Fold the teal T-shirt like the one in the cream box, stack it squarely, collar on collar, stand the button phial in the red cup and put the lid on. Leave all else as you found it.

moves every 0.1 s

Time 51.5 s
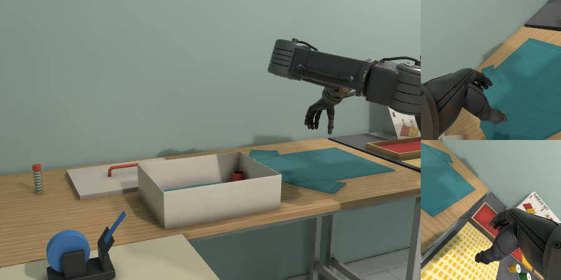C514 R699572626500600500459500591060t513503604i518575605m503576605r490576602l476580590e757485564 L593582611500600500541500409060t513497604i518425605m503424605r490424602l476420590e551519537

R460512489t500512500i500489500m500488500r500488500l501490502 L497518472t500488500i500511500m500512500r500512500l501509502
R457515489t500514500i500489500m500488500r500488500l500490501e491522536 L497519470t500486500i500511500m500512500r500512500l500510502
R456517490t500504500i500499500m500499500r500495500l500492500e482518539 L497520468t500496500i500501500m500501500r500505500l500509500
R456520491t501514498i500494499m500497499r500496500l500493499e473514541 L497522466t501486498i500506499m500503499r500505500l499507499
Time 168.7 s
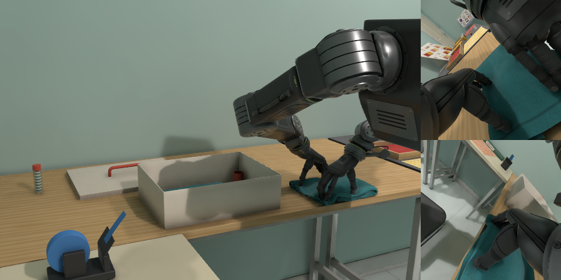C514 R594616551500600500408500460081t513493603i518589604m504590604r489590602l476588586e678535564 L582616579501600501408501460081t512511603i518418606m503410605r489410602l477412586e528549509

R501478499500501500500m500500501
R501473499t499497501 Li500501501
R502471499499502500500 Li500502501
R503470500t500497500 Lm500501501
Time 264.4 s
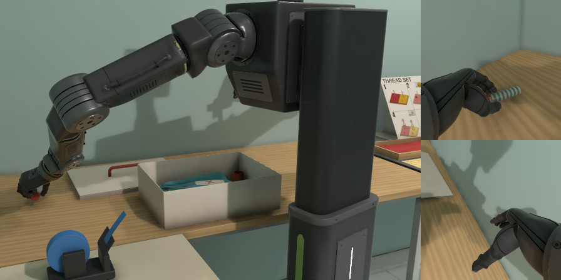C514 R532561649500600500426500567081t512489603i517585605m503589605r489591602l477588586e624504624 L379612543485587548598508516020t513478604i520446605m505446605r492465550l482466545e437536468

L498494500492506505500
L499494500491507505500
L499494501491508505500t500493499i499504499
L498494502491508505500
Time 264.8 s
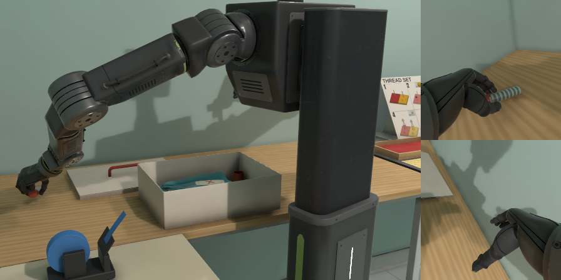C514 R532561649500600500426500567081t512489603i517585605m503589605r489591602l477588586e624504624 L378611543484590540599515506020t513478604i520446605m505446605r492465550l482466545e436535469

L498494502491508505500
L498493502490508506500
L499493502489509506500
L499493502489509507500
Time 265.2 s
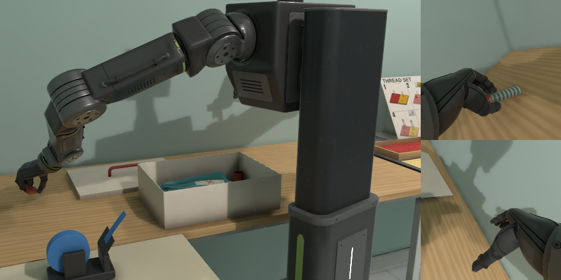C514 R532561649500600500426500567081t512489603i517585605m503589605r489591602l477588586e624504624 L377609543481593530598521494020t513478604i520446605m505446605r492465550l482466545e435533470

L499492503489509507500e496494506
L499493503489509507500
L498493503488510507500
L499493504488510506500
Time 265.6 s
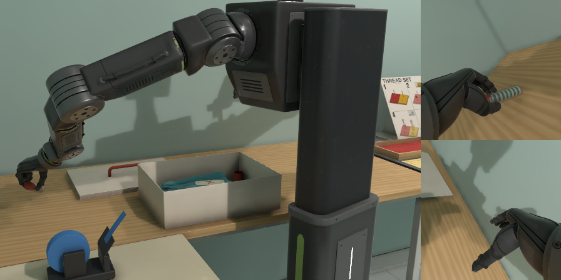C514 R532561649500600500426500567081t512489603i517585605m503589605r489591602l477588586e624504624 L376607544476595519594527480020t513478604i520446605m505446605r492465550l482466545e434532471

L500494504488510506500
L500493505488510507500
L500494505487510507500
L500494505487510507500
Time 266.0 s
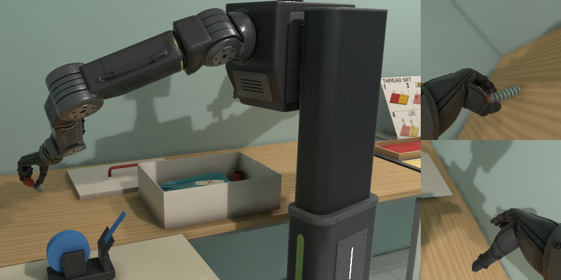C514 R532561649500600500426500567081t512489603i517585605m503589605r489591602l477588586e624504624 L376605546471595508588530464020t513478604i520446605m505446605r492465550l482466545e433531473

L501494506488510507500
L502495506488511507500
L502495506488511508500
L502496506487510508500
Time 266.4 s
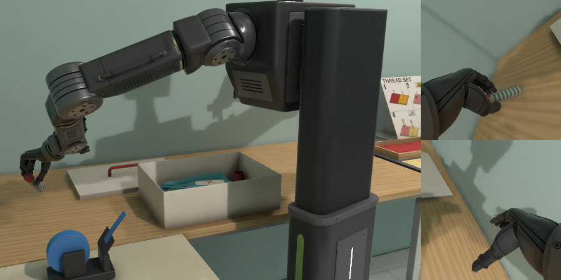C514 R532561649500600500426500567081t512489603i517585605m503589605r489591602l477588586e624504624 L376603547463593498580531449020t513478604i520446605m505446605r492465550l482466545e433530474

L502496506487510508500
L502496506487510507500
L503497506488510507500
L503497506488510507500
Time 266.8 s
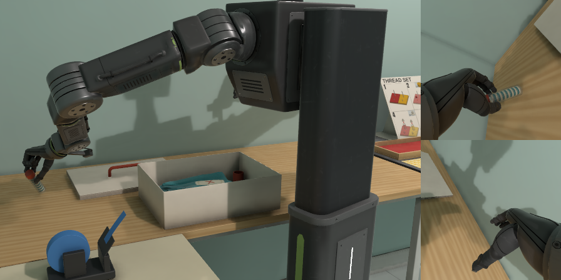C514 R532561649500600500426500567081t512489603i517585605m503589605r489591602l477588586e624504624 L376602549454588489571529435020t513478604i520446605m505446605r492465550l482466545e432530476

L503498507488510507500
L503498507488510506500
L504499506488510506500
L504499506489509506500
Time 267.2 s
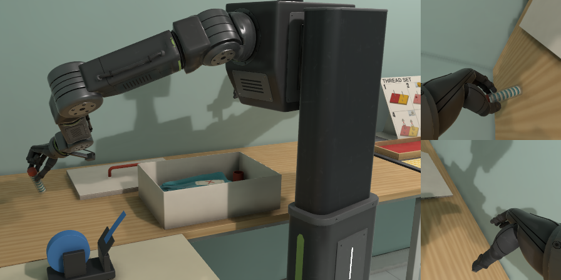C514 R532561649500600500426500567081t512489603i517585605m503589605r489591602l477588586e624504624 L377602552446583483560523424020t513478604i520446605m505446605r492465550l482466545e432531479

L504499506490509507500
L504499506490509506500
L504500505490508506500e498498508
L504500505490508506500t499493498
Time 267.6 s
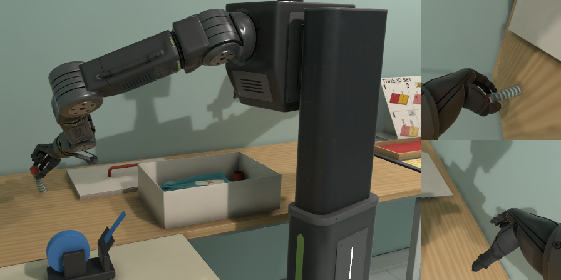C514 R532561649500600500426500567081t512489603i517585605m503589605r489591602l477588586e624504624 L377602554438576479551518416020t513478604i520446605m505446605r492465550l482466545e431531481

L504500504490508506500
L505501504491507505500
L504500504491507505500
L504501504492507504500
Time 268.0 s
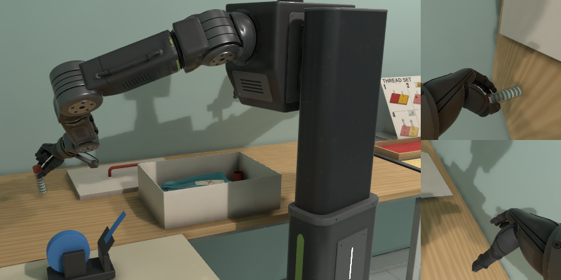C514 R532561649500600500426500567081t512489603i517585605m503589605r489591602l477588586e624504624 L378602555432569477542511410019t512478604i520446605m505446605r492465550l482466545e431530483

L504501503492506504500
L504501503493506504500
L504501503493505504500
L503501503494505504500t502493499m500502500
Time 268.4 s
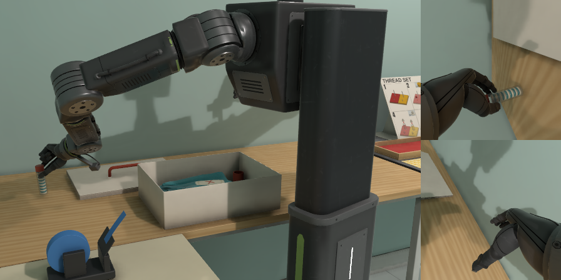C514 R532561649500600500426500567081t512489603i517585605m503589605r489591602l477588586e624504624 L379602556427564476535504407019t512478604i520446605m505446605r492465550l482466545e431531484

L503501502495505503500
L502500501
L502499500498502501500
L501499500
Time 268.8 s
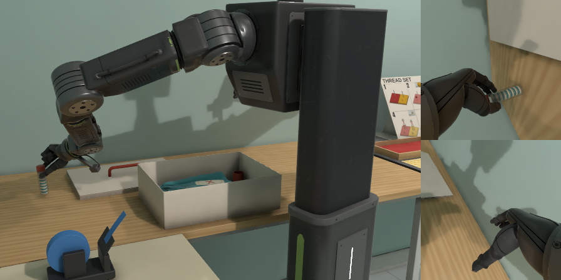C514 R532561649500600500426500567081t512489603i517585605m503589605r489591602l477588586e624504624 L380602557425561476532502405020t513478604i520446605m505446606r492465550l482466545e431531485

hold
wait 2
L501500499
L501501499500499501500
L502503500499499502500
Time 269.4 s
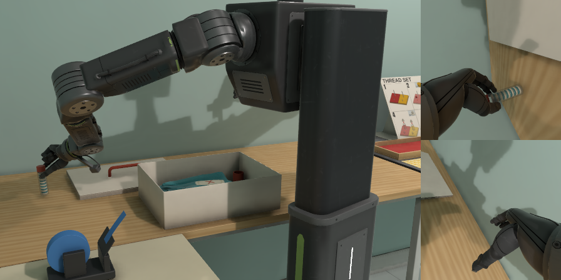C514 R532561649500600500426500567081t512489603i517585605m503589605r489591602l477588586e624504624 L380603557425561475532501405020t513478604i520446605m505446606r492465550l482466545e431531485

L502503500
L501503500498500502500
L501503500m500503498
L501502500499500501500
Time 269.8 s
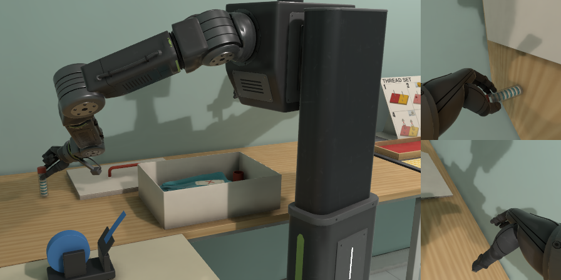C514 R532561649500600500426500567081t512489603i517585605m503589605r489591602l477588586e624504624 L380604557423559474532500405020t513478604i520446605m505446605r492465550l482466545e431532486

L501502500
L501501499
L501501499
L501501499
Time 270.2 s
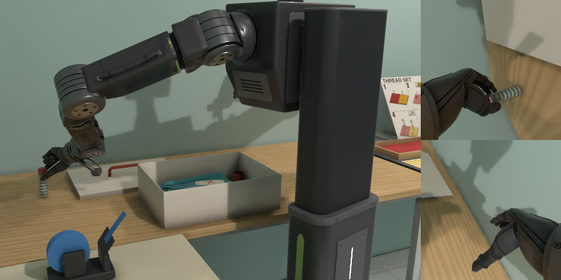C514 R532561649500600500426500567081t512489603i517585605m503589605r489591602l477588586e624504624 L380605557423559474532500405020t513478604i520446605m505446605r492465550l482466545e432533487

hold
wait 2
Lt500496499i500502500m500501500
Lt501500500i500501500m500501500
Lt500501500i500499500m500499500
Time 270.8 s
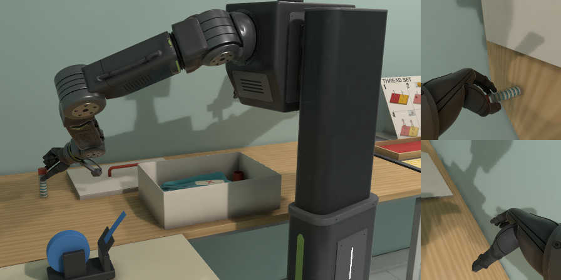C514 R532561649500600500426500567081t512489603i517585605m503589605r489591602l477588586e624504624 L380605558423559474532500405021t513479605i520446606m505446605r492465550l482466545e432533487

Lt500502500i500498500m500498500
hold
hold
Lt500502500i500495500m500496500r500500502l500500501
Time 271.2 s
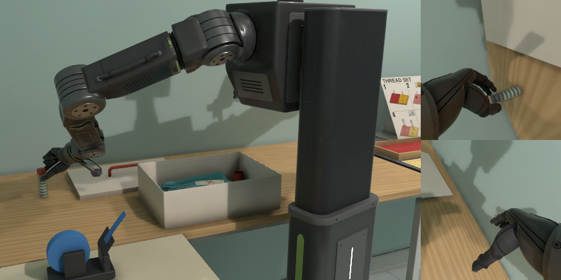C514 R532561649500600500426500567081t512489603i517585605m503589605r489591602l477588586e624504624 L380605558423559474532500405024t512481604i520444606m505444605r492465550l482466545e432533487

Lm500496500r500502503l500502502
Ll501502503
Lr500501503
Lt500504500i500496500m500495500
Ll500500501
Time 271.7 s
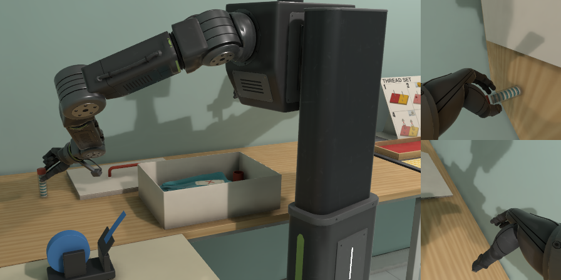C514 R532561649500600500426500567081t512489603i517585605m503589605r489591602l477588586e624504624 L380605558423559474532500405032t512483604i520438606m505439605r492467554l483468548e432533487

Lr500500501l500500501
Lr500500501l500500501
Lt500504500i500496500m500496500
hold
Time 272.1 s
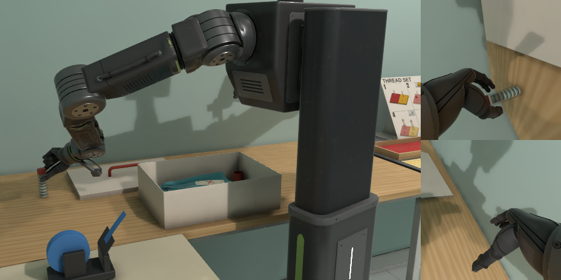C514 R532561649500600500426500567081t512489603i517585605m503589605r489591602l477588586e624504624 L380605557423559474532500405041t512488605i520434606m505433605r492467555l482468549e432533487

Lr500500501l500499501
hold
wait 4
L501498499
L501495499501499499500
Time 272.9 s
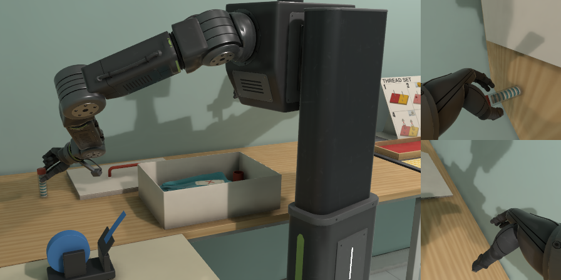C514 R532561649500600500426500567081t512489603i517585605m503589605r489591602l477588586e624504624 L380605557423559474532500405045t512489604i520432606m506432605r492467556l482467550e432533487

L500492499502499497500
L500490499503498495500
L499489499505497494500
L499488499506496492500
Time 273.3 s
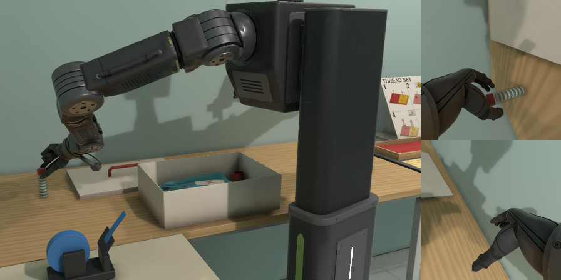C514 R532561649500600500426500567081t512489603i517585605m503589605r489591602l477588586e624504624 L380602557428564475535502406045t512489604i520432606m506432605r492467556l482467550e431531485

L499488499507495490500
L499489499508495489500
L498491499509494488500
L498492498510494486500
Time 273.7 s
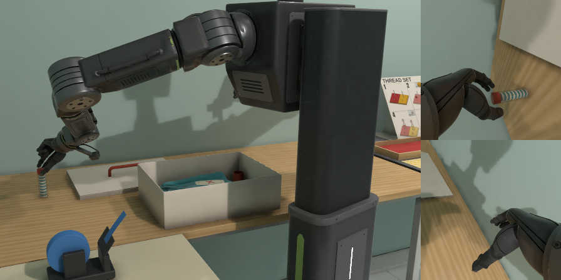C514 R532561649500600500426500567081t512489603i517585605m503589605r489591602l477588586e624504624 L380599557438575477541506409045t512489604i520432606m505432605r492467556l482467550e430528483

L498494499510494485500
L498494498511493484500e498490495
L498496498511493484500
L498497498511492484500
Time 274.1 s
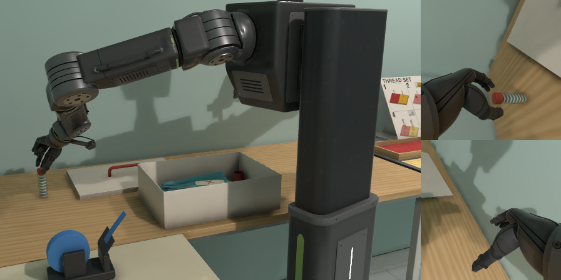C514 R532560649500600500426500567081t512489603i517585605m503589605r489591602l477588586e624504624 L380598557455588483550509414045t512489604i520432606m505432605r492467556l482467550e430525481

L498498498512492484500
L498498498512492484500
L498498497511493484500
L498498498511493484500
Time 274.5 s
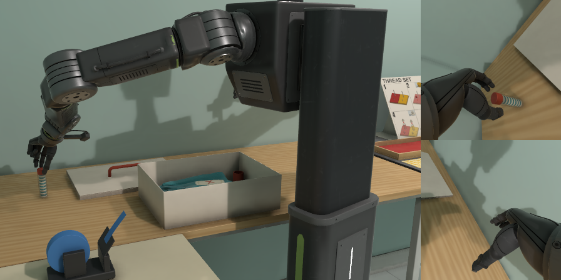C514 R532561649500600500426500567081t512489603i517585605m503589605r489591602l477588586e624504624 L379598557474596492559509420045t512489604i520432606m505432605r492467556l482467550e430524479

L498498498511493484500
L498499498512493484500
L498499497511493485500
L498500497511493485500
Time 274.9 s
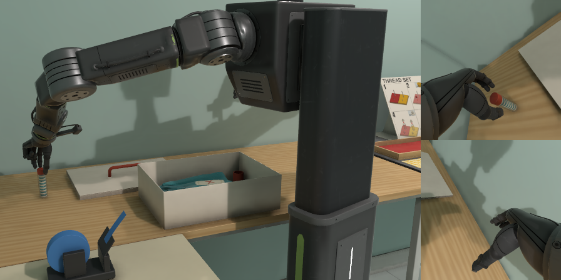C514 R532561649500600500426500567081t512489603i517585605m503589605r489591602l477588586e624504624 L379598557493600504567508427045t512489604i520432606m505432605r492467556l482467550e429523478

L498501498510493485500
L499501498510493486500
L499502499509494487500
L499503498509495489500
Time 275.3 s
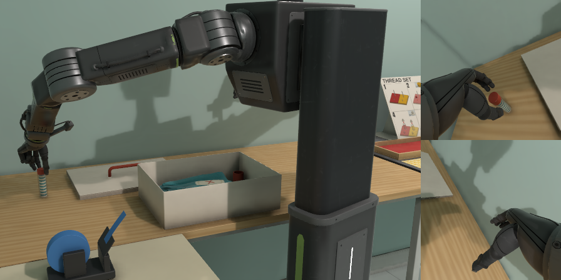C514 R532561649500600500426500567081t512489603i517585605m503589605r489591602l477588586e624504624 L379599557509598516574504433045t512489604i520432606m505432605r492467556l482467550e430523478

L499504498508495490500
L500505498507495491500
L500506498506496492500
L500506498505497493500e501506504
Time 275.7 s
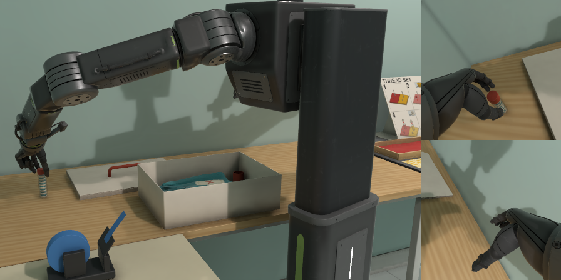C514 R532560649500600500426500567081t512489603i517585605m503589605r489591602l477588586e624504624 L379601556518595524578502437045t512489604i520432606m505432605r492467556l482467550e430525479

L500506499
L501506499502499497500
L501506499
L501505499
